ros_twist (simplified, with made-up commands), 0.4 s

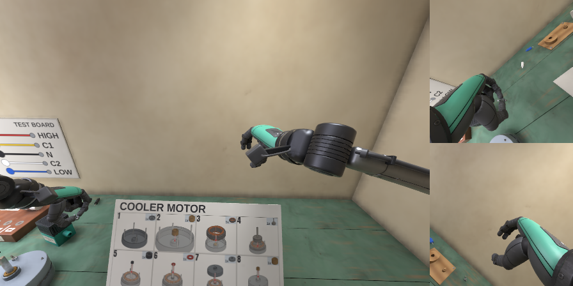R 518 -148 1178, 57 11 -82, 80 14 58, 43, tips 15 18 124, 24 75 125, 6 75 125, -10 40 66, -21 39 59. L 514 364 988, -1 0 -100, -97 22 1, 0, tips 18 -35 106, 20 -56 108, 6 -45 64, -11 -42 58, -22 -42 52. Base. Camera 135 -12 1368, 93 -9 -37, -9 -100 1

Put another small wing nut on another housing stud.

right_twist: {linear: {x: 0.000, y: 0.000, z: 0.000}, angular: {x: 0.00, y: 0.00, z: 0.00}}
right_gripper: {position: 0.043}
right_thumb: {thumb_x: 0.000, thumb_y: 0.000, thumb_z: 0.000}
right_index: {index_x: 0.000, index_y: 0.000, index_z: 0.000}
right_middle: {middle_x: 0.000, middle_y: 0.000, middle_z: 0.000}
right_ring: {ring_x: 0.000, ring_y: 0.000, ring_z: 0.000}
right_little: {little_x: 0.000, little_y: 0.000, little_z: 0.000}
left_twist: {linear: {x: 0.000, y: 0.000, z: 0.000}, angular: {x: 0.00, y: 0.00, z: 0.00}}
left_gripper: {position: 0.000}
left_thumb: {thumb_x: 0.000, thumb_y: 0.000, thumb_z: 0.000}
left_index: {index_x: 0.000, index_y: 0.000, index_z: 0.000}
left_middle: {middle_x: 0.000, middle_y: 0.000, middle_z: 0.000}
left_ring: {ring_x: 0.000, ring_y: 0.000, ring_z: 0.000}
left_little: {little_x: 0.000, little_y: 0.000, little_z: 0.000}
cmd_vel: {linear: {x: -0.008, y: -0.043}, angular: {z: 0.024}}
